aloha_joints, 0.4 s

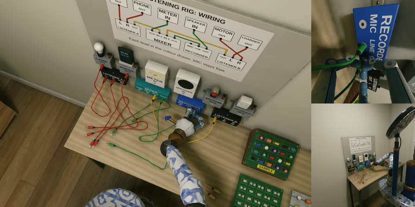R joints -119 -54 -115 121 24 -52 -32, 669 -121 112, 91 -21 -37, 21 -53 82, 5, tips 0 -14 133, 4 2 128, -12 7 133. Torso joints 461. Base. Camera 199 -92 1282, 35 13 -93, 38 -92 1
[-2.079, -0.949, -2.006, 2.114, 0.410, -0.902, -0.554, 0.04, 0.000, -0.014, 0.133, 0.004, 0.002, 0.128, -0.012, 0.007, 0.133, 0.461, 0.000, 0.000, 0.000]

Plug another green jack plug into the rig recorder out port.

[-2.083, -0.958, -2.008, 2.101, 0.391, -0.898, -0.554, 0.00, 0.000, -0.005, 0.128, 0.000, 0.000, 0.126, -0.001, 0.000, 0.124, 0.461, 0.000, 0.000, 0.000]
